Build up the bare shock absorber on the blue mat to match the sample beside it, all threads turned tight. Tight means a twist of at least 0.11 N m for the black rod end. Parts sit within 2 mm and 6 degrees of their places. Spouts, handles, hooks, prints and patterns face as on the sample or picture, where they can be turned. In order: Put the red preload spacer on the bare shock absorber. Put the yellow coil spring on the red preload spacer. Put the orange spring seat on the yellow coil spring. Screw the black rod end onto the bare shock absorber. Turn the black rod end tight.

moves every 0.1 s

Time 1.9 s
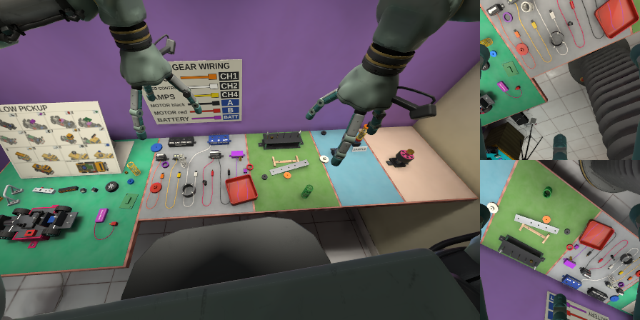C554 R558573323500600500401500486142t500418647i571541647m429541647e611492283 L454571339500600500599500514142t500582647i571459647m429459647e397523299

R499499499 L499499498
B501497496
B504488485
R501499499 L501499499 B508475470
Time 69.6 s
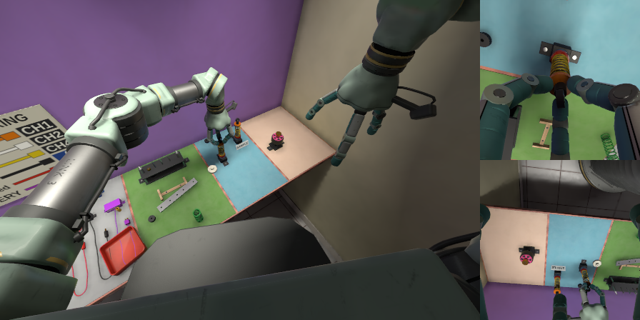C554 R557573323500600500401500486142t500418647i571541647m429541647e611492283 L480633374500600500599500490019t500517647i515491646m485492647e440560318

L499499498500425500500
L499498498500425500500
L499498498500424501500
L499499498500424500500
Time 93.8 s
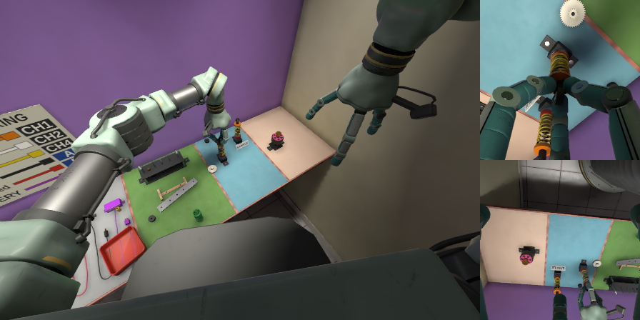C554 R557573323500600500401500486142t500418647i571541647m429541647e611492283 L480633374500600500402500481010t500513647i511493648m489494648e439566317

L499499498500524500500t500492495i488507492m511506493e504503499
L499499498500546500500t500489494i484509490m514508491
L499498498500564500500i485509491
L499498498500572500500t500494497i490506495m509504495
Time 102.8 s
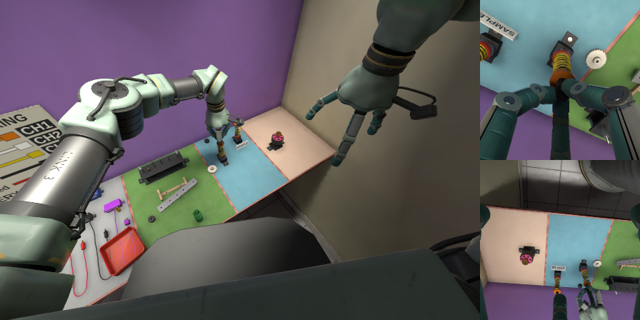C554 R557573323500600500401500486142t500418647i571541647m429541647e611492282 L481631374500600500508500400003t500511646i501492643m491496645e441554318

L498498496500501500500t499479487i499523492
Lt499479487
Lt498479487
Lt498479487
L499498497t498479487i500523492
Lt498479487
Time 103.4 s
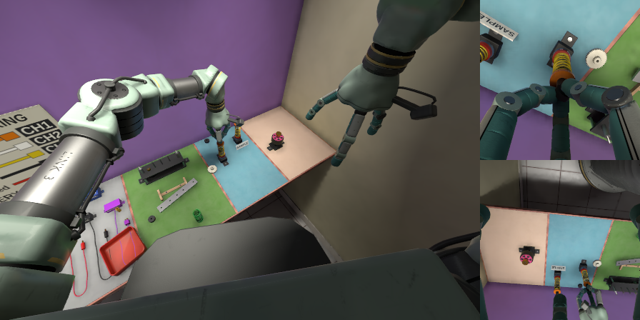C554 R557573323500600500401500486142t500418647i571541647m429541647e611492282 L481631374500600500507500400003t500511646i501492643m491496645e441554318

Lt498479487
Lt498479486
L499498498t498479486
Lt498478486
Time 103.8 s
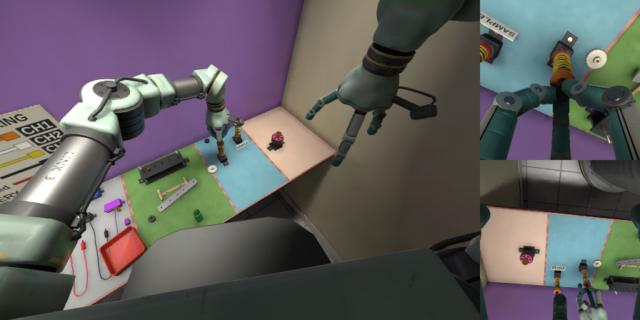C554 R557573323500600500401500486142t500418647i571541647m429541647e611492282 L481632375500600500508500400003t500511646i501492643m491496645e441554318

Lt498478487
L499498497i501522493m513511490
Lt500484491i499513495m509508493
L498498496500499500500t500495498i501504499m502503499
L497497496500498500500t500501500i503499500m498500500
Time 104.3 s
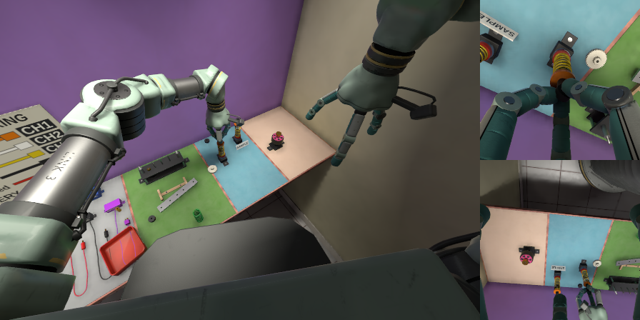C554 R557573323500600500401500486142t500418647i571541647m429541647e611492282 L481632375500600500508500400005t500511646i501491643m490496645e442554318

L497498496500497500500t500502500i504500500m497499500
L498497497500497500500t500503500i504500500m497499500
L498492497t500505499i506500500m496498499
L499484497t500514500i517495502m488493501
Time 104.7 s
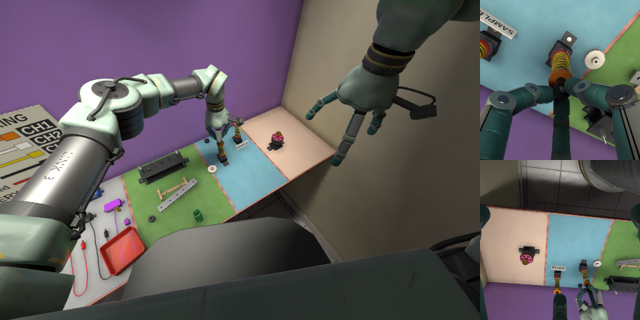C554 R557573323500600500401500486142t500418647i571541647m429541647e611492282 L481631374500600500511500401013t500515646i505488643m487494645e441554318

L500471496t500515500i525494502m487491501
L502461493i521496502
L507456486i509499502
L511458479t500502501i501501501
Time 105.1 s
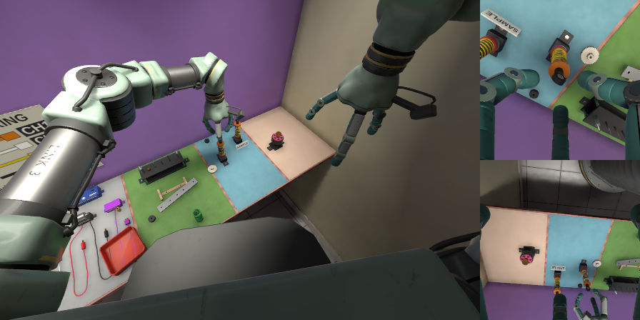C554 R557573323500600500401500486142t500418647i571541647m429541647e611492282 L481621373500600500511500401045t500529646i528483646m474486646e439547318

L512468478m499499500
L509478481
L505489487
hold
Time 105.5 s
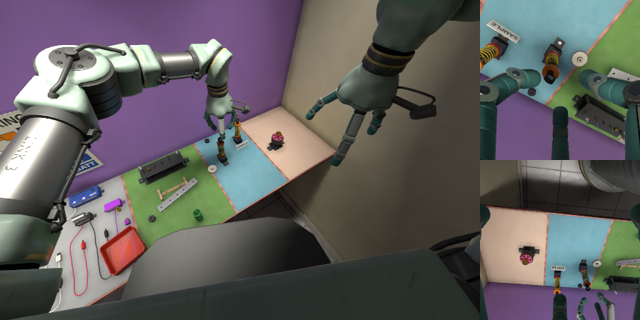C554 R557573323500600500401500486142t500418647i571541647m429541647e611492283 L485613368500600500511500401045t500530647i527484647m474485646e436540318

hold
hold
hold
L499498498
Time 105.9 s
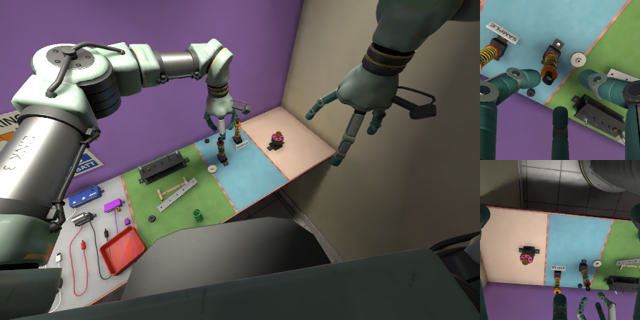C554 R557573323500600500401500486142t500418647i571541647m429541647e611492283 L485613367500600500511500401045t500530647i527484647m473485646e436540317

hold
hold
hold
hold
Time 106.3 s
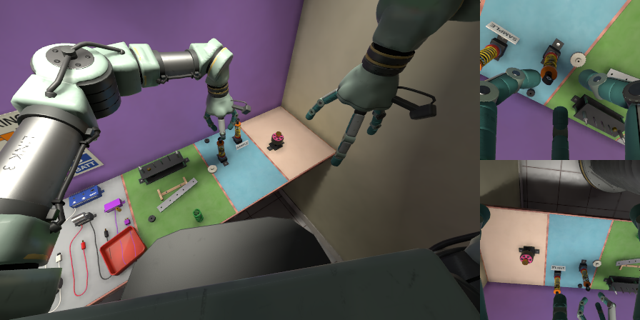C554 R557573323500600500401500486142t500418647i571541647m429541647e611492283 L485612367500600500511500401045t500530647i527484647m473485646e436540317

done
